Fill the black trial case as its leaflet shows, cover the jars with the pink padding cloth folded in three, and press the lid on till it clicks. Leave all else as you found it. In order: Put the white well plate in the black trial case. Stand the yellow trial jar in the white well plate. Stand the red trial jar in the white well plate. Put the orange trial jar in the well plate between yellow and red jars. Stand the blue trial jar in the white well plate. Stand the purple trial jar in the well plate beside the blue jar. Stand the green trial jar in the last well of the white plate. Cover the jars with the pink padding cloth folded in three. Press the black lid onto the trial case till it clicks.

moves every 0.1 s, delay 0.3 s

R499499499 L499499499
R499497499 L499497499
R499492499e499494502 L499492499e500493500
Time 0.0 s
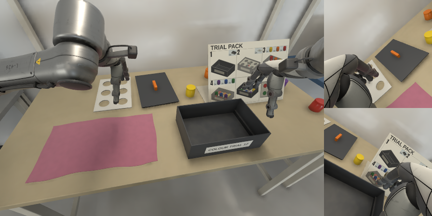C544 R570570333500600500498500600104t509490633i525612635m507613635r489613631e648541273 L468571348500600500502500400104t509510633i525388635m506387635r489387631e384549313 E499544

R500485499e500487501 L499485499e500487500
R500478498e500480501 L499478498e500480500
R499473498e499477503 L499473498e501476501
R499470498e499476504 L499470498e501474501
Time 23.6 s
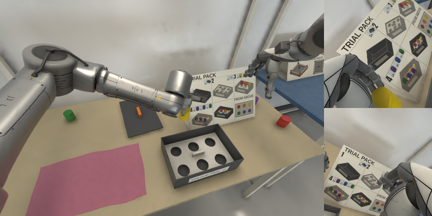C544 R580570353500600500498500600104t509490633i525612635m507613635r489613631e646546277 L531618367500600501458500409040t514479634i526424636m507423635r489453560e435546332 E499544

L544523483500514499500t502472493i499513497m500514496e537517497
L539528488500512499500t502471492m500515495e535522495
L527531493500509499500t502471492e527524495
L512531496t502471493m499514495
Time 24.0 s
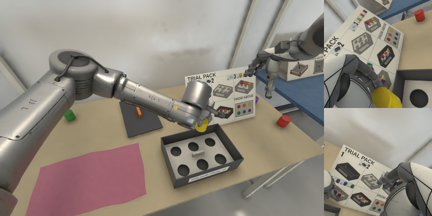C544 R579570353500600500498500600104t509490633i525612635m507613635r489613631e646546277 L551624356500600500439500421040t514479634i526424636m507423635r489453560e450551332 E499544

L502523499t501472493
L498511500t501473493
Lt501473493i498512497
Lt501474494m500513496
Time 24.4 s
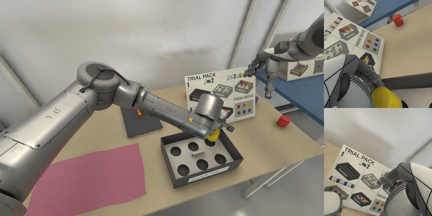C544 R579570353500600500498500600104t509490633i525612635m507613635r489613631e645546277 L560637354499600499431499428040t514479634i527424636m507423636r489453560e456560330 E499544

Lt501474494
L499502499t501473494
L498509499t501474494
L498515499t501474493
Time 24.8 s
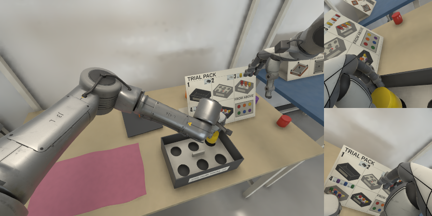C544 R579570353500600500498500600104t509490633i525612635m507613635r489613631e646546277 L560638354500600500431500427040t514479634i526424636m507423635r489453560e457561330 E499544

L498517499501501500500t501474494
L498516499t501474494
L498514499t502472493i498513497m499514495
L499510499t502472493
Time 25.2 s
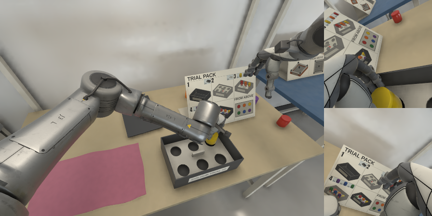C544 R579570353500600500498500600104t509490633i525612635m507613635r489613631e646546277 L560643354500600500431500428040t514479634i526424636m507423636r489453560e457565329 E499544

L499506499t502472493
Lt502472493
L499500499t502472493
Lt502472493
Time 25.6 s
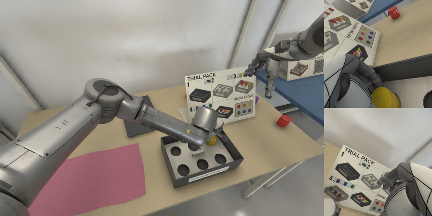C544 R579570353500600500498500600104t509490633i525612635m507613635r489613631e646546277 L560648354500600500431500428040t514479634i526424636m506423635r489453560e457569328 E499544

Lt502472493
Lt502472493
Lt502472493
Rr500491501 Lt502472493
Rr499460495 Lt502472493
Ri501500500r500435467 Lt502472493
Rr500447446 Lt501472493
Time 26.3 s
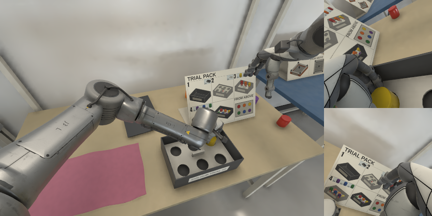C544 R579570353500600500498500600104t509490633i525612635m507613635r489611632e646546277 L560649354500600500431500428040t514479634i526424636m506423635r489453560e457570328 E499544

Rr502476453 Lt501472493
Rr501496477 Lt501472493
Rr501499493 Lt501472493
Rr500500495 Lt501472493
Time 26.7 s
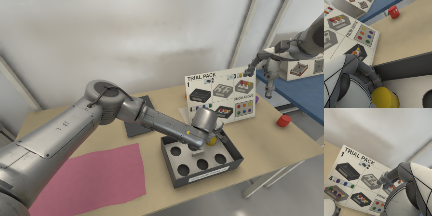C544 R579570353500600500498500600104t509490633i526612635m507613635r489543581e646546277 L560649354500600500431500428040t514479634i526424636m506423635r489453560e457570328 E499544

R506504501500501500500t501505501i500496501m500497500 Lt500485498i499507499m500507498
R518514506500504500500t501509501i500493501m500493500r500501498 L499498499t500499500i500501500m500501500
R530524510500507500500t502511500i500490500m500490500 L499497499t500501500i500499500m500499500
R538531513501508500500t502510500i500490499m500490500 L500496499
